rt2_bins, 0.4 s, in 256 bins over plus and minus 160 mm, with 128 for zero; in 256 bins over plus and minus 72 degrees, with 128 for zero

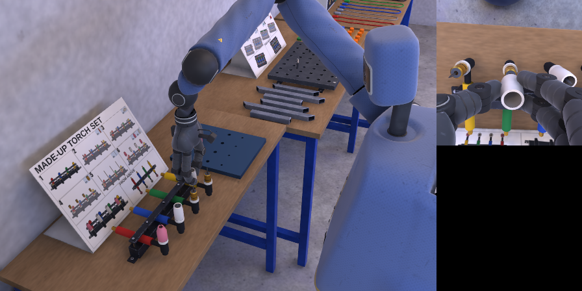R 568 121 149, -2 2 -100, -8 100 2, 15, tips 0 -19 176, 15 18 178, -15 18 178. Base. Camera -79 963 998, 45 -68 -58, -86 -52 -5

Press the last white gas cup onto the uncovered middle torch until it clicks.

0 128 128 124 128 128 128 255 128 128 128 128 128 128 128 128 128 128 128 128
